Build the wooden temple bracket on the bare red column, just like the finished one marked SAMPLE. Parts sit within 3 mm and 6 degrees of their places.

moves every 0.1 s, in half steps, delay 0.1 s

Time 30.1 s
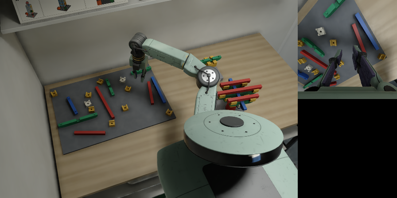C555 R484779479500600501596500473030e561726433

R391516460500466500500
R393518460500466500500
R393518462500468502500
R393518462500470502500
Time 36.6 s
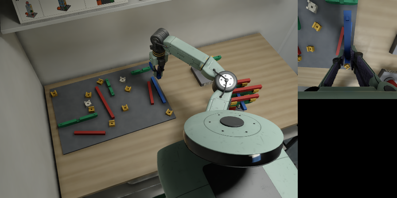C555 R514774484500600500591500541015e582728427

R612486536500504500500
R612486534500504500500
R610486534500504498500
R610488536
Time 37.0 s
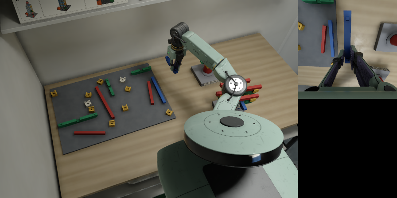C555 R537771492499600500592501539015e592728422

R614488536500504498500
R612490536502504500500
R608492534502504500500
R610494534
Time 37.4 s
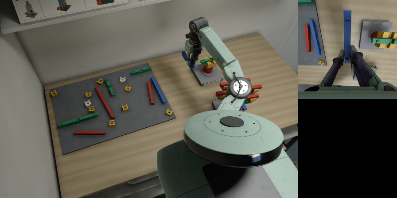C555 R557769499499600500593501536015e596728419

R604496534500502498500
R598500531500502498500
R582504528
R566508523502502498500
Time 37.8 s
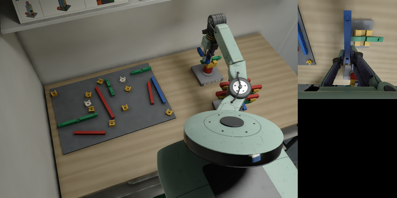C555 R581767507499600500594501535015e595730420

R545514515
R525520510
R512522505
R504518502
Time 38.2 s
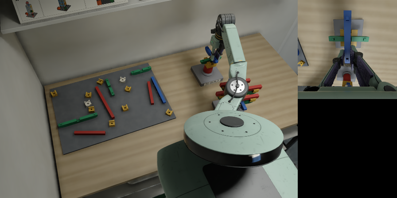C555 R592770510500600500594500534015e594732422

R500510500
R500504500
R500502500
hold
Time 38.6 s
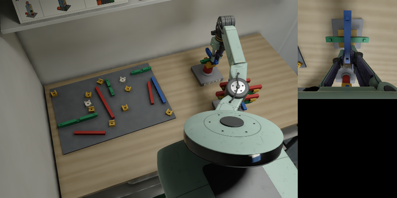C555 R592773510500600501594500534015e595733422

hold
hold
R498500500500502500500
R498504500
R500510500
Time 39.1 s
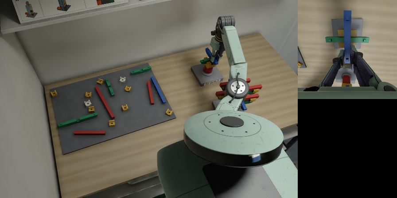C555 R592773510500600501594500533015e595733422

R502514500
hold
hold
hold
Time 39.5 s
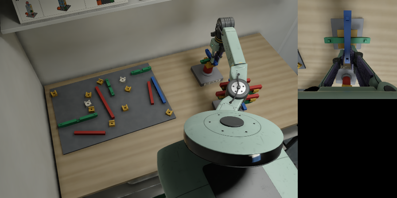C555 R592775510500600501594500533015e596734422

R500504500
R500508500
R500508500
R500508500
R500508500
